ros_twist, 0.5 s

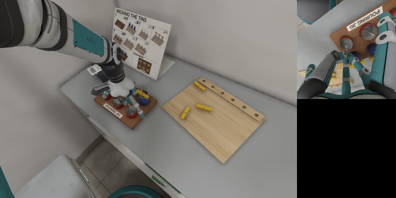R 446 293 131, 2 0 -100, 98 22 2, 0, tips 0 -6 146, 104 -34 136, 5 6 147, -6 6 148, -103 -34 136. Base. Camera 269 -102 672, 36 49 -80, 69 -71 -12

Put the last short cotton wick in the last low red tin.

twist: {linear: {x: -0.005, y: -0.001, z: -0.073}, angular: {x: 0.00, y: 0.02, z: 0.00}}
gripper: {position: 0.000}
thumb: {thumb_x: 0.000, thumb_y: 0.000, thumb_z: 0.000}
index: {index_x: 0.000, index_y: 0.000, index_z: 0.000}
middle: {middle_x: 0.000, middle_y: 0.000, middle_z: 0.000}
ring: {ring_x: 0.000, ring_y: 0.000, ring_z: 0.000}
little: {little_x: 0.000, little_y: 0.000, little_z: 0.000}
cmd_vel: {linear: {x: 0.000, y: 0.000}, angular: {z: 0.000}}
